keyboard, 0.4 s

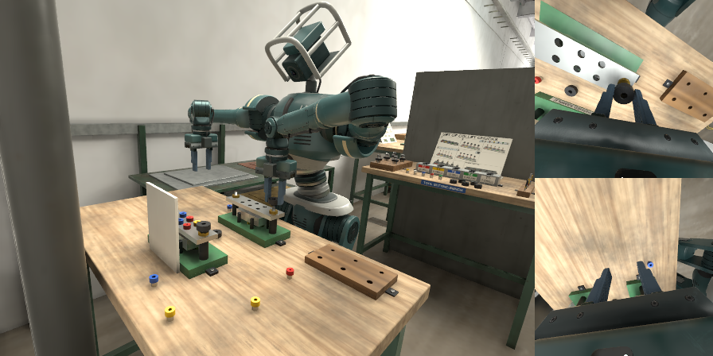R -230 236 1042, 0 100 -1, 72 0 69, 46. L 34 269 811, 0 100 1, 85 0 -52, 32. Base. Camera 402, 1 25 97, 100 -5 0

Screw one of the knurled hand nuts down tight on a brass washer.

L> f8 x32
